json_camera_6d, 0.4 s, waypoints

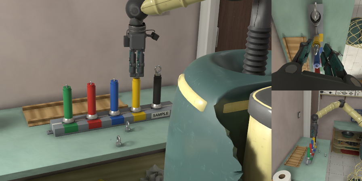R 2 -78 1518, -2 92 38, 8 38 -92, 38. Base. Camera 709, 2 -92 -38
{"arm": {"position": [0.002, -0.078, 1.518], "rotation": [0.997, -0.013, 0.080, 0.079, 0.380, -0.922], "gripper": 0.038}, "base": [0.000, 0.000, 0.000]}

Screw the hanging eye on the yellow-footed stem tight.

{"arm": {"position": [0.004, -0.079, 1.519], "rotation": [0.739, -0.243, 0.628, 0.673, 0.293, -0.678], "gripper": 0.038}, "base": [0.000, 0.000, 0.000]}
